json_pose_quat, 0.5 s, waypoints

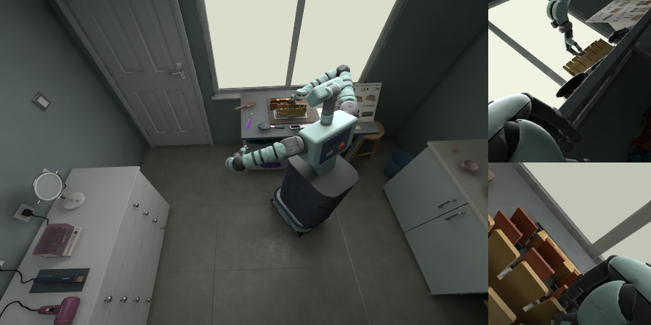R 530 -202 889, 4 0 -100, 90 -44 3, 0, tips 13 32 105, 19 45 105, 4 44 106. L 463 295 706, 35 -60 -71, -24 68 -69, 18, tips 13 -24 105, 18 -55 105, 3 -55 106. Base. Camera -398 812 1996, 49 -28 -82, -54 -84 -4
{"right": {"position": [0.530, -0.202, 0.889], "rotation": [0.009, 0.850, 0.527, 0.015], "gripper": 0.000, "thumb": [0.013, 0.032, 0.105], "index": [0.019, 0.045, 0.105], "middle": [0.004, 0.044, 0.106]}, "left": {"position": [0.463, 0.295, 0.706], "rotation": [0.124, -0.180, 0.908, -0.357], "gripper": 0.018, "thumb": [0.013, -0.024, 0.105], "index": [0.018, -0.055, 0.105], "middle": [0.003, -0.055, 0.106]}, "base": [0.000, 0.000, 0.000]}

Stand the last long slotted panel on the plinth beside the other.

{"right": {"position": [0.529, -0.205, 0.881], "rotation": [0.009, 0.851, 0.524, 0.016], "thumb": [0.015, 0.047, 0.099], "index": [0.017, 0.037, 0.102], "middle": [0.004, 0.036, 0.102]}, "base": [0.000, -0.001, 0.001]}
